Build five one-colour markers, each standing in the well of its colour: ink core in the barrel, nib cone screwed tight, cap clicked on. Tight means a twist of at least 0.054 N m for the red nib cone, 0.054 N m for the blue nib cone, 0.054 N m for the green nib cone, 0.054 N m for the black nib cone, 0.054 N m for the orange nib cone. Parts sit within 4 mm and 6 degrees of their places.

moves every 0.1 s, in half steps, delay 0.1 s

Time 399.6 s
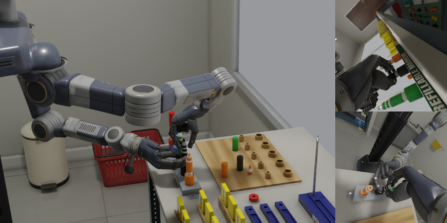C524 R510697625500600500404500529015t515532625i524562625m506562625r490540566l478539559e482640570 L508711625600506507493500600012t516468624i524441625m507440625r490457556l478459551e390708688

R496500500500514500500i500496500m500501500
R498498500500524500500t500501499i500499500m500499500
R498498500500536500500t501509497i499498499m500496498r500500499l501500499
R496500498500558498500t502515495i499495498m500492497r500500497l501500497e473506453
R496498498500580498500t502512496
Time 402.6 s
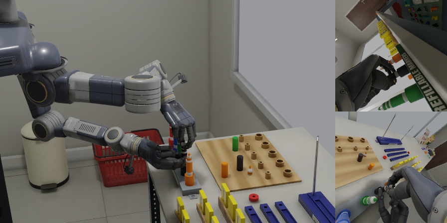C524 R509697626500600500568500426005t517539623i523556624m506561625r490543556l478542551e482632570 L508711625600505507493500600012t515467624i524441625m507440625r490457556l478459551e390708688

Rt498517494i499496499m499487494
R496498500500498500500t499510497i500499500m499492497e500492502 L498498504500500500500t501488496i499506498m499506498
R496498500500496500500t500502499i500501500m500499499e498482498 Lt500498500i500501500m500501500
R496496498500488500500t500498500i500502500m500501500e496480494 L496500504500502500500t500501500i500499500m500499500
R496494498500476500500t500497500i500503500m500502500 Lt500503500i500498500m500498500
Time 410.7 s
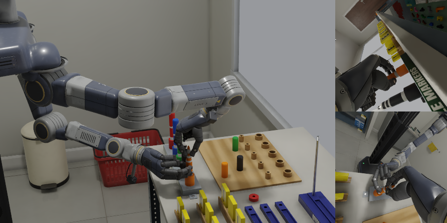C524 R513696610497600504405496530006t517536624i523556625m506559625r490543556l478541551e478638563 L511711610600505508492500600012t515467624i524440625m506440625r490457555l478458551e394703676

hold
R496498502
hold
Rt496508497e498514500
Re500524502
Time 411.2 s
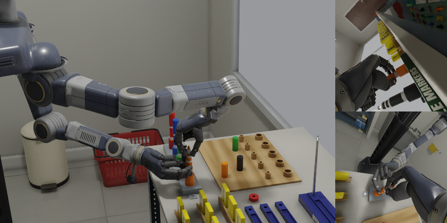C524 R513697610497600504404496529007t516535624i524556625m506559625r490543556l478541551e479638563 L511711610600505508492500600012t515467624i524440625m506440625r490457555l478458551e394703676

Ri499497499e498528502
R496500500498506496500t496509497i499496499m500494497
R496500500494516492500t496510497m500493497
R498500500494548492500
R498500500498584496500e454518441
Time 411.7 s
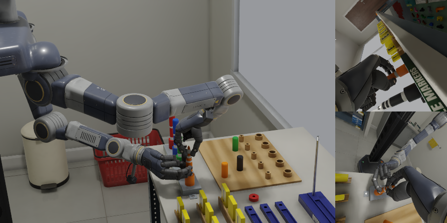C524 R513697610501600501408500539007t515535624i523555625m506559625r490543556l478541551e477643562 L511711610600505508492500600012t515467624i524440625m506440625r490457555l478458551e395703676

R496500498500604500500t498511496
R494500498500610500500m500492496e422520424
R494500500502610498500
R494500502502610498500e416504438
R496500502500606500500t502511496
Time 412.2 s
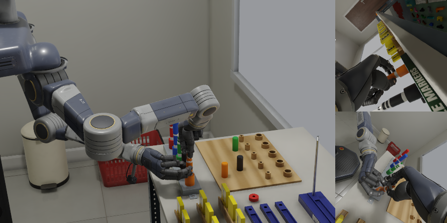C524 R512697610502600499483501599006t513536624i523554625m506560625r490543556l478541551e459648543 L511711610600505508492500600012t515467624i524440625m506440625r490457555l478458551e395704676

R496500502500600500500
R496500502502592498500e449468471
R496500502502578498500
R496500504500568500500e490442490
R496500504500566500500
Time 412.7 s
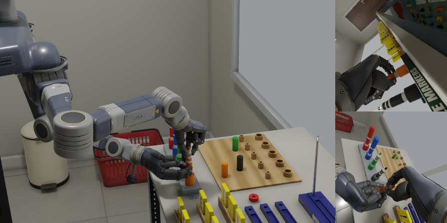C524 R512697610501600499564500577006t514536623i523554625m506560624r490543556l478541551e443641534 L511711610600505507493500600012t514467624i524440625m506439625r490457555l478458551e395703676

R496500504500568500500e516460510
R496500502500568502500
R498500502500568500500
R500500502500578500500
R500500504502588500500
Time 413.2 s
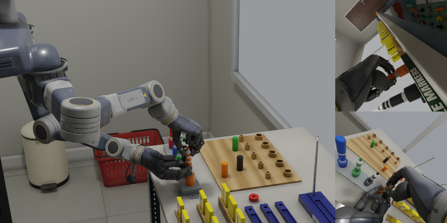C524 R511697611500600498597501523006t514536623i523554625m506560624r490543556l478541551e448633536 L511711610600505507492500600012t514467624i524440625m506440625r490457555l478458551e394704676

R500500504500598500500t502511497e586526560
R500500504500606500500e596516579
R500500502500610500500e591514589
R500502500500610502500e581482590
R500500500498584502500e554456570
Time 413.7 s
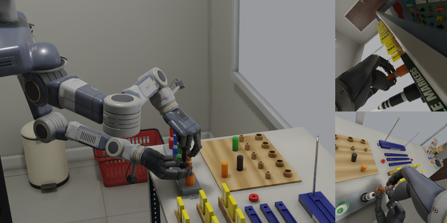C524 R513697611500600501574501432006t514536624i523555625m506559624r490543556l478541551e470638552 L511711610600505508492500600012t515467624i524440625m506440625r490457555l478458551e394704676

R498500500498540502500
R496498500
R496498500500502500500
hold
hold
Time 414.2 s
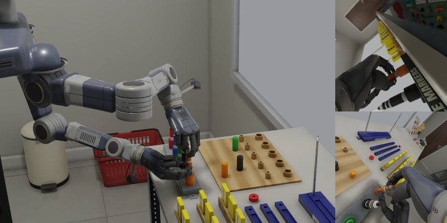C524 R513697611499600500551500414006t515536624i523555625m506559624r490543556l478541551e477633561 L511711610600505508492500600012t515467624i524440625m506440625r490457555l478458551e394704676

R496498500500494500500t501506498i500499499m500496498e498484498
R494496498500486498500t499500500i500499500m500499500e492468490
R492498498500472498500t500498500i500501500m500502500e486464484
R494498500500456500500t500498500i500503500m500503500e477472475
R496498500500430500500t500497500i500504500m500504500
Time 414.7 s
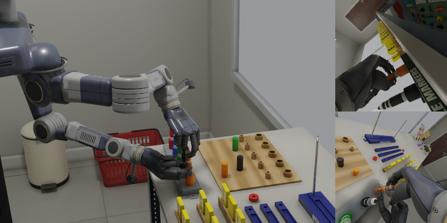C524 R512697611500600500565500424010t515533624i524556625m506561625r490543556l478541551e476627560 L511711610600505508492500600012t514467624i524440625m506440625r490457555l478458551e394704676

R496500500500408500500t500497500
R494498500502398500500t500498500i500502500m500499500
R494496498502396500500i499501500m500499500e406484427 Lt503482494
R496496498500406498500m500499500
R498496500500418498500
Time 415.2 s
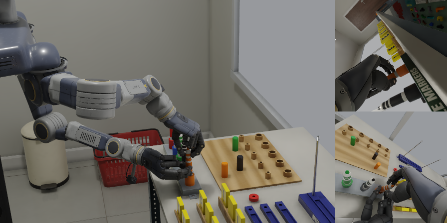C524 R512697610499600499600501502016t515531624i523561625m506563625r490543556l478541551e457622542 L511711610600505508492500600012t515467624i524440625m506440625r490457555l478458551e394704676

R500498500502426500500
R500498500502436500500i500499499e470472491
R500496498502444498500
R502496498502446498500
R502496500500442500500i500498500e491578478
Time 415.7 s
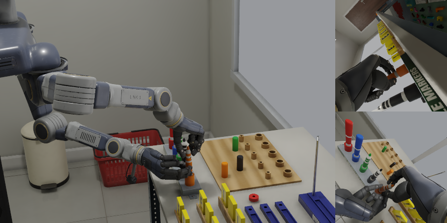C524 R512697610500600500579500561016t515531624i523561625m506563625r490543556l478541551e446617537 L511711610600505508492500600012t515467624i524440625m506440625r490457555l478458551e394704676

R500498500500436500500
R498500500500428500500
R498500500500420498500
R498498502500408498500e551554529
R500498502498398500500
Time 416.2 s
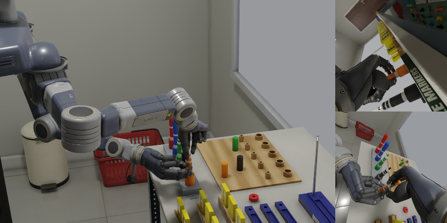C524 R512697610500600500523500597016t515531624i523560625m506563625r490543556l478541551e448638535 L511711610600505508492500600012t515467624i524440625m506440625r490457555l478458551e395703676

R500498502498394500500i500498499e586512560
R498500500500394500500
R498498500500394500500e580492574
R498498502498394500500
R496498504498394498500i500499500e562480578
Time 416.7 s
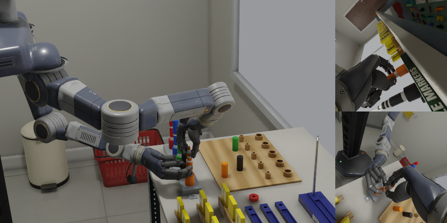C524 R513697610500600501430499571015t515531624i523559624m506563625r490543556l478541551e469642551 L511711610600505508492500600012t515467624i524440625m506440625r490457555l478458551e395704676

R496498502498414498500e546472563
R496498500498458500500i500500501
R496498500498490500500
Ri500501500
hold
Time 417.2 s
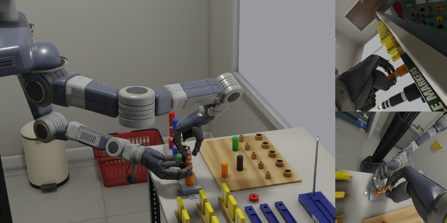C524 R513697610500600500404500529015t515531624i523559625m506563625r490543556l478541551e479638563 L511711610600505508492500600012t515467624i524440625m506440625r490457555l478458551e394704676

hold
Re500516502
Ri500503500r500498502l500499501e500526502
Rt500504501i500497501m500497501r500497511l501498509e498530502
hold
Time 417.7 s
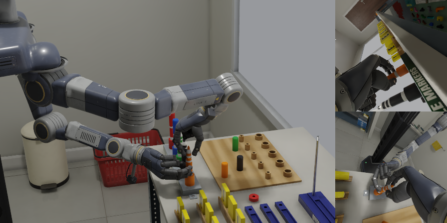C524 R513697611500600500404500529016t515531624i523561625m506563625r490542557l478541552e478641563 L511711610600505508492500600012t515467624i524440625m506440625r490457555l478458551e394704676

R500498500500504500500t500505500i500496500m500496500r500499507
R500500500500510500500t501504499m500499499
R498498502500514498500t501508497i499496498m500497498r500500498l500500498
R498498500500524498500i499495498r500500497
R498498500500540500500t501508497m500497499r500500497l501500497
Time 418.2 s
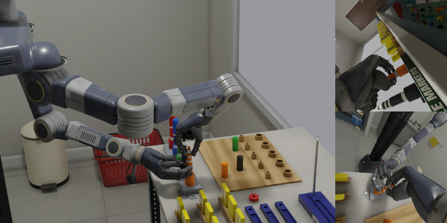C524 R513697611500600500407501538009t515535624i524558626m506559625r490540565l479539558e477644562 L511711610600505508492500600012t515467624i524440625m506440625r490457555l478458551e395703676

R498498498500568500500i499495498r500500497l501500497e467512455
R498498498500594500500r500500497
R496498496500604498500i499494498m500496498r500500497l500500498e428518426 Lt501482494m500508497
R494498498502606498500t502509497m500495498r500500497l500500498
R494498500502606498500t502510497i499493498l500500498e416510436
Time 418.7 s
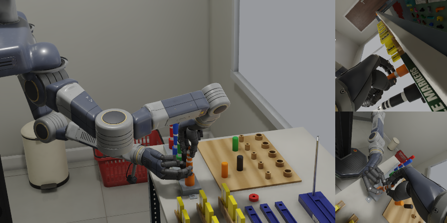C524 R513697610500600499461501592008t514536624i524558625m506559624r490540560l479539554e465648548 L511711610600505508492500600012t515467624i524440625m506440625r490457555l478458551e395704676

R494498502500604500500t503511497r500501497l500501498
R494498502500600500500e431484456
R496498502502594498500l500501499
R496496502502582498500r499501499l500501499e461462477
R496498502502570500500
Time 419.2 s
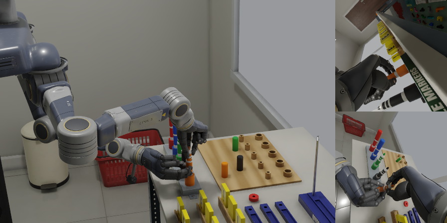C524 R512697610500600499552500586007t515536624i524558625m506559624r490541557l479541552e445645535 L511711610600505508492500600012t515467624i524440625m507440625r490457555l478458551e394704676

R496498502500566500500t502509497r500501499l500501499e498442496
R496498504500566500500t502508498i498495498m500497499r500502499
R496498504500568500500t502507498
R496498504500568500500t502508498i498494498
R498498502502574500500t502511496m500496498e545516521
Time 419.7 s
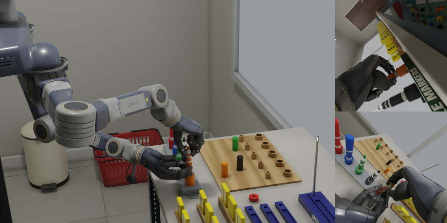C524 R512697610500600499593500538008t515536624i524558625m506559625r490543556l478542551e445635534 L511711610600505508492500600012t515467624i524440625m506440625r490457555l478458551e395704676

R498498504502586500500t502512496i499493498m500495498
R498498504500596500500e586514556
R500498504498602500500
R500500504498606500500i498493497e595522587
R500500502500608502500e585486592
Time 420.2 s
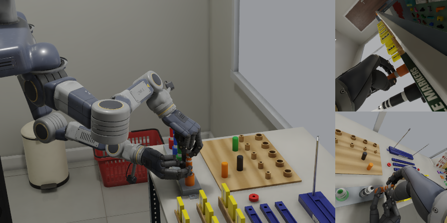C524 R512697611500600500588500453007t514536624i524558625m506559625r490543556l478542551e464639546 L511711610600505508492500600012t515467624i524440625m506440625r490457555l478458551e394704676

R498498500500594502500e562452578
R496496500498552500500
R496498502498516500500
Rt503508497i499494498m500496498
R498498500t503507498i499495498
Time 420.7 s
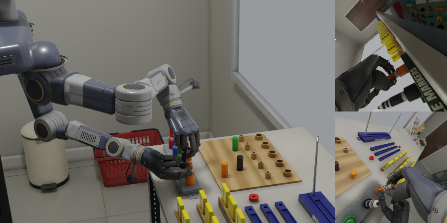C524 R513697611501600500552500414007t514536624i524558625m506559625r490543556l478542551e477635561 L511711610600505508492500600012t515467624i524440625m506440625r490457555l478458551e395703676

Rt502505499i499497499m500498499e500494502
R498498502500494500500t500502500i500499500m500499500e498482496
R498496502500484500500t499500500i500501500m500501500e494470492
R496498500500470500500t500498500i500502500m500503500e485462482
R496498500500452500500t500497500i500503500m500504500
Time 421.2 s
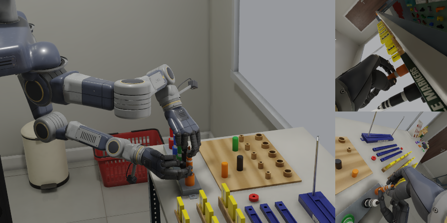C524 R513697611500600500559500419010t514534624i524559625m507560625r490543556l478542551e476631560 L511711610600505508492500600012t515467624i524440625m506440625r490457555l478458551e395703676

R494498500500424500500i500503500m500504500
R494498500500404500500t500498500i500503500m500502500r500499501l500499501
R496498498500396500500t500498500r500500503l500500503
R496498498500398500500i500502500r500499504l500499503e410486431
R496498498500410498500r500497504l501498506 Lt503482494m499509496
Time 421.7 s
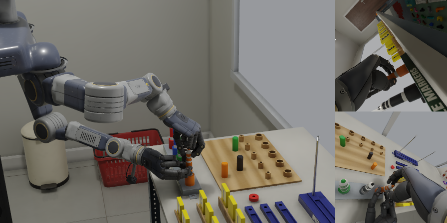C524 R512697611499600499599501488018t514531624i524563625m507564625r490543558l478541553e461626545 L511711610600505508492500600012t515467624i524440625m506440625r490457555l478458551e394704676

R496498500502420500500t501499500r500498505l500499503e439476468
R498498500502428500500m500501501r500499505l500500503
R502496498502438498500l500500502
R502496498502444498500r500500502
R500498498500444500500r500500501
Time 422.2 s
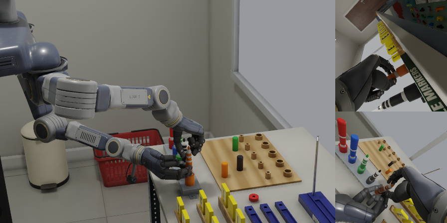C524 R512697610500600500584500555020t515530624i524564625m507565626r490540565l478540558e446620537 L511711610600505508492500600012t515467624i524440625m506440625r490457555l478458551e395703676

R500500498500440500500r500500501l501500501e496580486
R498498500500432500500
R498498500500426500500
R500498502500416498500l500499501
R500500502500404498500e561546536
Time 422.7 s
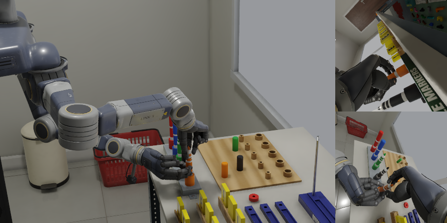C524 R513697610500600500535500594020t515530624i524564625m507565626r490540566l479540559e446636535 L511711610600505508492500600012t515468624i524440625m506440625r490457555l478458551e395703676

R498500502498396500500
R498498502498394500500e582508560
R500498502500394500500
R500498502500394500500e580488578
R496500502498394498500
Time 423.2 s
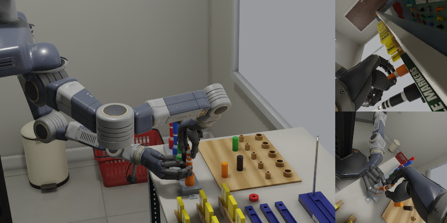C524 R513697610500600501441499580020t515530624i524564625m507565626r490540566l479539560e466643548 L511711610600505508492500600012t515468624i524440625m506440625r490457555l478458551e394704676

R496498504498396498500e558474576
R496498502498426500500
R496498500496470500500
R496498498498494498500 Lt501482494
Re502492502
